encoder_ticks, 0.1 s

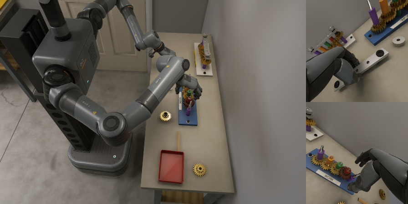R joints 79 52 -64 97 -119 76 -120, 587 -31 161, -1 -1 -100, 100 6 -1, 66, tips 17 5 124, 27 88 125, 6 88 125, -16 88 121. L joints 24 88 -54 136 27 -57 81, 484 255 26, 0 0 -100, -100 -7 0, 20, tips 17 -27 123, 25 -64 125, 6 -64 125, -14 -64 121. Torso joints 637. Base. Camera 504 -674 981, -7 57 -82, 99 12 0
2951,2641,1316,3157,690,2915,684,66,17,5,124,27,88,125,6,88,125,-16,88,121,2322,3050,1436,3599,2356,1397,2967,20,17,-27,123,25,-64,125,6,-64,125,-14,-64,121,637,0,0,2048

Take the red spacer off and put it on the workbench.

2943,2593,1296,3097,659,2882,681,66,17,5,124,27,88,125,6,88,125,-16,88,121,2322,3051,1437,3602,2356,1396,2968,5,20,-56,112,24,-48,119,6,-57,122,-14,-59,119,637,0,0,2048
